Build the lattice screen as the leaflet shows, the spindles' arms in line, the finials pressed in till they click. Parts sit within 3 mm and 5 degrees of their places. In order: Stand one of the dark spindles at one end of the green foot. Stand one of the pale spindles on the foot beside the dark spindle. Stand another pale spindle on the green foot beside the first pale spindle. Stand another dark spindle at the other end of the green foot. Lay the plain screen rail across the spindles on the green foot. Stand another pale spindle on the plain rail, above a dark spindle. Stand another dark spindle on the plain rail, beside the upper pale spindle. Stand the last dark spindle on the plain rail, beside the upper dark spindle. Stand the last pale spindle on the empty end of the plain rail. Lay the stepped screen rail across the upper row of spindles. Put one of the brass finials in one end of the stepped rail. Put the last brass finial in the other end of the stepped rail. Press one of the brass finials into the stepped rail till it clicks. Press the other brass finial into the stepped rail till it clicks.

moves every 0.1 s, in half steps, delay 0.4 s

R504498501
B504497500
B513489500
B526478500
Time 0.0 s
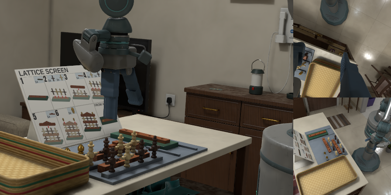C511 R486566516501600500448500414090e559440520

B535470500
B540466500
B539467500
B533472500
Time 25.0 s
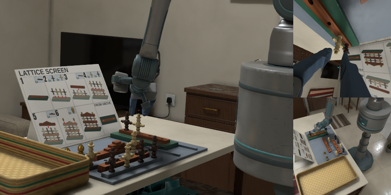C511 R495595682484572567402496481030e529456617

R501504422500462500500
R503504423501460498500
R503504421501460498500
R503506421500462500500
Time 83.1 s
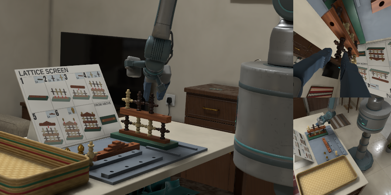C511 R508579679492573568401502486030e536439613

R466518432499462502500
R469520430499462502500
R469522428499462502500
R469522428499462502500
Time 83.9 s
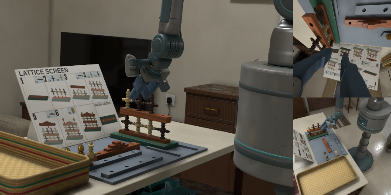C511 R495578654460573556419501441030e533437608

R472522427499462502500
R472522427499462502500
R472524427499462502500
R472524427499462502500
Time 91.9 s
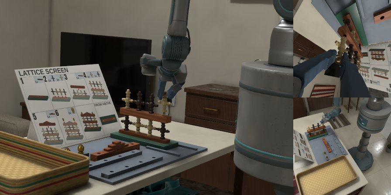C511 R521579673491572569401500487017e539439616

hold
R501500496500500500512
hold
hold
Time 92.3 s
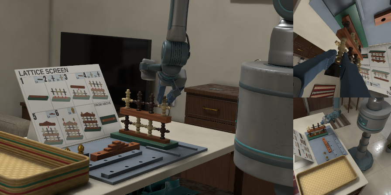C511 R520582673491571570401500487017e537442617

R503496499
R501496498
R497496497
R495486490
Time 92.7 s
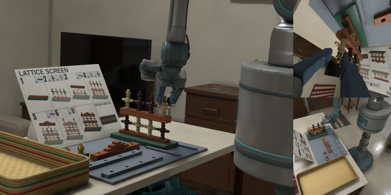C511 R520582673491571570401500487029e537442617

R496466475500504500500
R484466459500512500500
R462490443500524500500
R443520437500534500500
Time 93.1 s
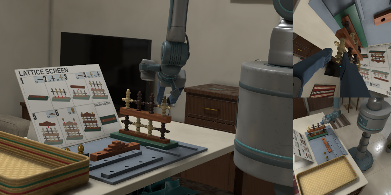C511 R520582673491571570401500487029e537442616

R436540440501538498500
R436550447501540498500
R438554452500540500500
R440554452501538503500
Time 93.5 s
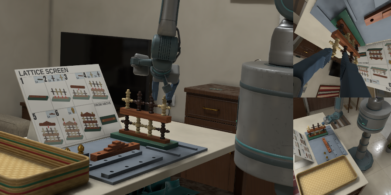C511 R513579663502571570400500503029e528440604

R439556450501538503500
R439554450500538500500
R440554452500538500500
R450546460499532502500
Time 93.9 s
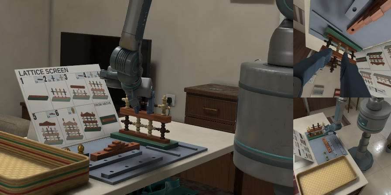C511 R500590654520570568404500528029e517452596

R464534469499522502500
R480516483499512502500
R494506494
R502498501499502502500
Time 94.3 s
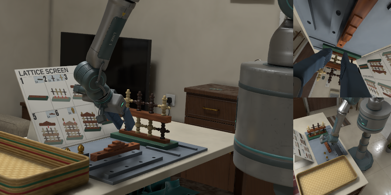C511 R486602643539570560416500554029e507471588

R504498501
hold
R503510503
R508528507
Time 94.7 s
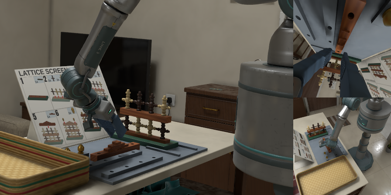C511 R482605640543570557420500561029e504480586

R511540510499500502500
R512536508
R509524505
hold
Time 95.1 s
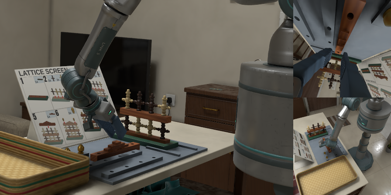C511 R482607641543570556421500561029e504481586

hold
hold
hold
hold
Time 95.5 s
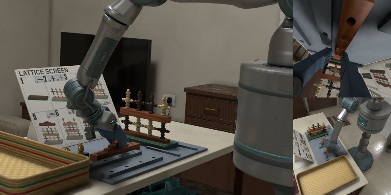C511 R484614642543571556421500561029e505487588

R504498501
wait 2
R504496501
hold
R503496499500500500471
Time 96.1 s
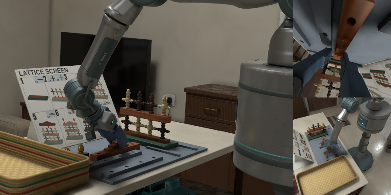C511 R484614642543571556421499561029e505488588

R503498499
hold
hold
hold
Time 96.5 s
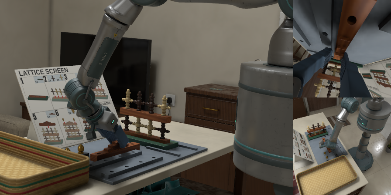C511 R484614642543571556421499561029e505487588

hold
R502494501
R504476501
R504454499500498500500
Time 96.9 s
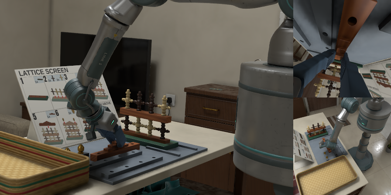C511 R484614642543571556421500561019e505488588

R502432501500486500500
R500418500500472500500
R499414502500466500500
R499418502500464500500
R499424504500464500500
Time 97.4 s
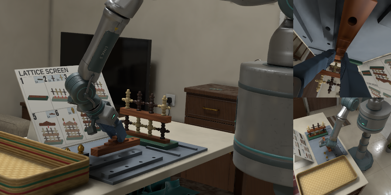C511 R484606643540571558418499557019e505478587

R501428509501464498500
R505432516501464498500
R508436522500464500500
R512440527500464500500
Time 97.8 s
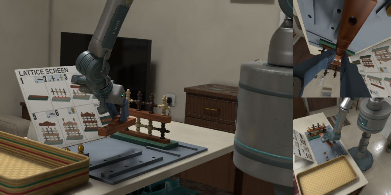C511 R484591643525571566407499537019e508462585

R516444533500464500500
R519450542500464500500
R524454548500464500500
R526458553502464501500
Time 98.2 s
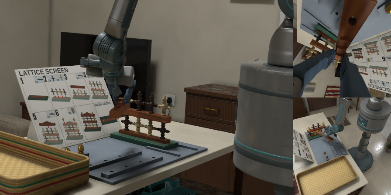C511 R484577646507571570401499510019e515446586

R528460556502464501500
R528462556500462500500
R528462554500462500500
R526464553500462500500
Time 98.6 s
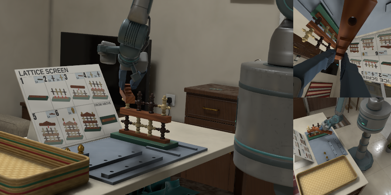C511 R488567656488571569401499483019e526434592

R527468551500462500500
R528478549500464500500
R526488547502464501500
R524506542502464501500
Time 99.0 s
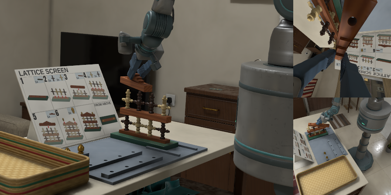C511 R494560668469571563410499457019e539426602

R523524533500466500500
R518532521500474500500
R511530510502482501500
R506524502503488499500
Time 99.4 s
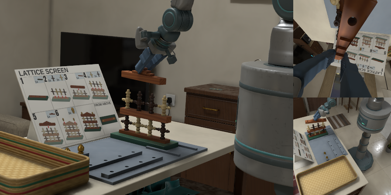C511 R500557680451571551427499432019e555424615

R503518499
R501510496500498500500
hold
hold
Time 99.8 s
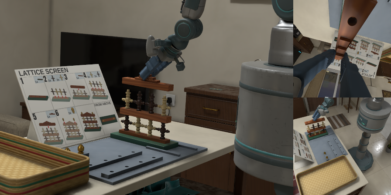C511 R503564684445571544437499422019e558429622

hold
hold
hold
R499496496
hold
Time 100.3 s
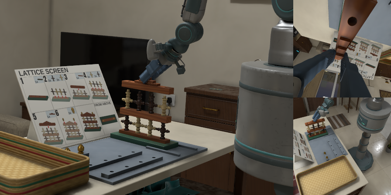C511 R503566684444571543438499421019e558431625

hold
hold
R500502494
R500506494498500499500
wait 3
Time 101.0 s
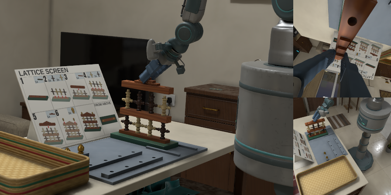C511 R503566684444571543438499421019e558431624

R499498496
R499502496
R499506496
R499508496
R499510496
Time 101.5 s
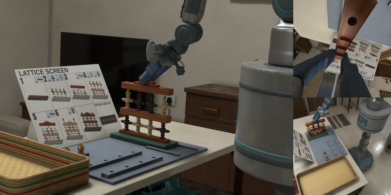C511 R503567683444571542438498421019e557432625

R501510496
R501506498
hold
hold
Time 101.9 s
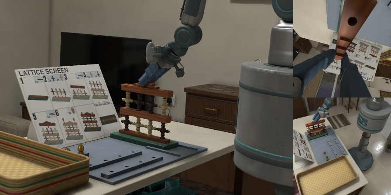C511 R502569683444571542438498421019e557433625

R501500496500500500511
hold
hold
hold
hold
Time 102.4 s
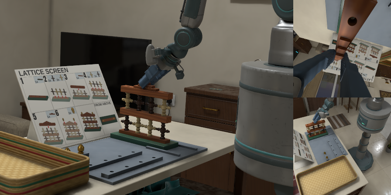C511 R502570683444571542438498421019e556435626

R500496494
R499492491
R503476486
R506456477
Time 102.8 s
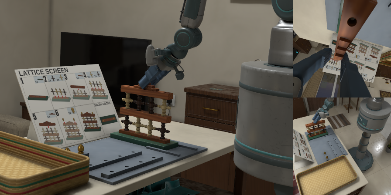C511 R502571683444571542438498421030e556435626

R493438459
R474440445500498500500
R455478432500496500500
R444524428500494500500
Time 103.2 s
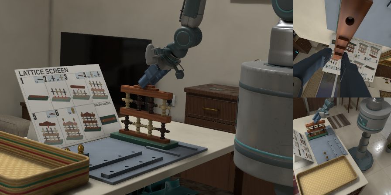C511 R502569682444571542438498421030e556433625

R441556430501492503500
R445564433501492503500
R447564432502494501500
R448562430502494501500
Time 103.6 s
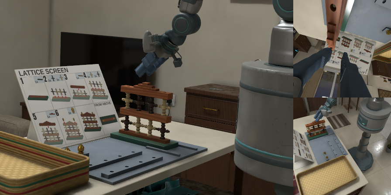C511 R498559671443571542439498420030e554425616

R448564430501492503500
R448564434499492502500
R448564434500492500500
R446564433502492501500
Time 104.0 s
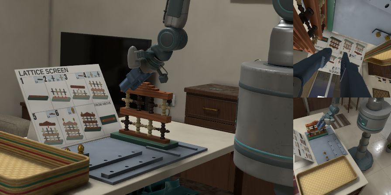C511 R485573657441571539443499418030e540435614

R449566432501492503500
R448564434499494502500
R451560437500494500500
R455556440502494501500
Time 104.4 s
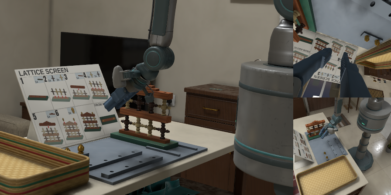C511 R473587643439570537448499415030e527448609

R465544452501494503500
R477528467
R491512484
hold
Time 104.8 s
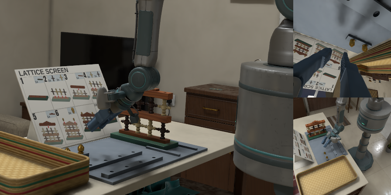C511 R462602630437570534452499412030e515462600

hold
hold
hold
R502498501
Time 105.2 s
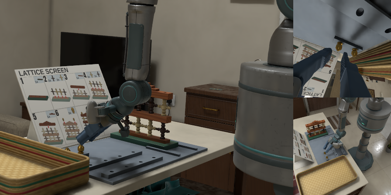C511 R456609622435569533454500411030e510470595

R503498503
hold
hold
hold
R491516508500498500500
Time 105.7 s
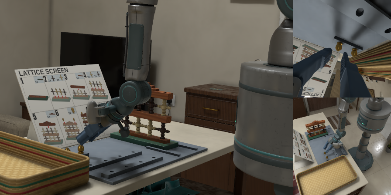C511 R456609622435569533454499411030e510470595

R480534514
R477538518501500498500
R482526515
R491510508
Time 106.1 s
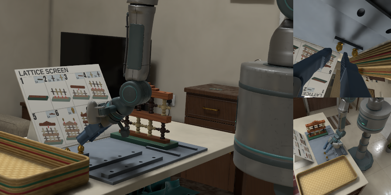C511 R456609623435569533454499411030e510470595

hold
hold
hold
R502498501500500500470
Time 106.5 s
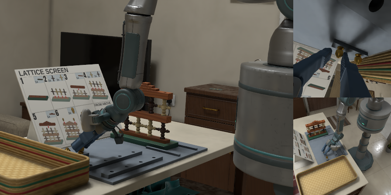C511 R451616626436569533455500411030e509478597

hold
hold
hold
R503494499
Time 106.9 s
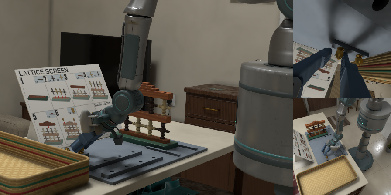C511 R451617626436569533455500411030e509478597

R503474499
R502448501
R505422510500504500500
R513406523500510500500
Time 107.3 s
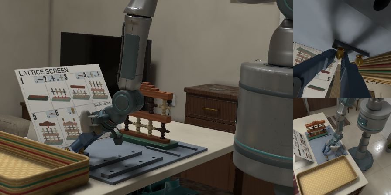C511 R451617627436569533455500411019e509478597

R523408550500520500500
R533420577500528500500
R541432592500534500500
R544438595502538501500
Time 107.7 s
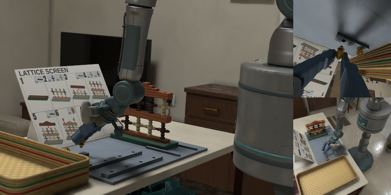C511 R452608627436569533454500411019e511469597

R545440593502538501500
R543440592503538499500
R543438592503538499500
R545436593503538499500
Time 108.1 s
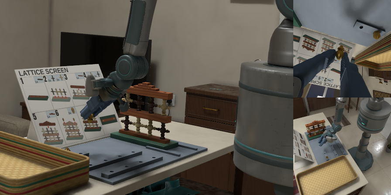C511 R458590642443570544438500421019e518453600

R545438593500538500500
R545438593500538500500
R545440591503538499500
R547446592503536499500
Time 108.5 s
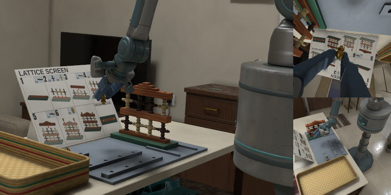C511 R467578662458569559419500441019e525445603

R550464591502530501500
R548486582500522500500
R536512556501512498500
R520526528
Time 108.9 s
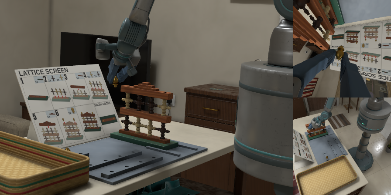C511 R476565682475569568406500465019e531438607

R508520507502502501500
R505506497
hold
hold
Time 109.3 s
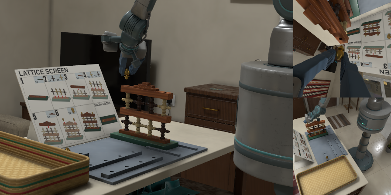C511 R486563700487569571402501482019e535442614

hold
hold
R499498496
R500498494
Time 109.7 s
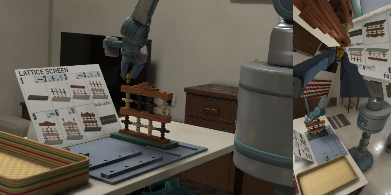C511 R487565700488569571402501482019e535443615

hold
hold
hold
R503506497
R505514497499500502500
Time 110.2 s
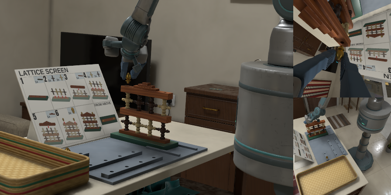C511 R486566700488569571402501482019e535443615

R505520497
R503518497
R501510496
hold
hold
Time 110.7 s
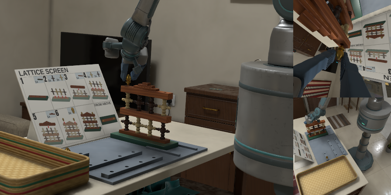C511 R487567700487569571402500482019e535444615

hold
R501498498502500501511
hold
R501498496500500500500
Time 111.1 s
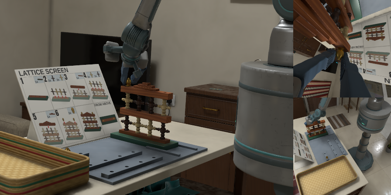C511 R487570700487569571402500482019e534446616

hold
hold
R499496497
R497494495
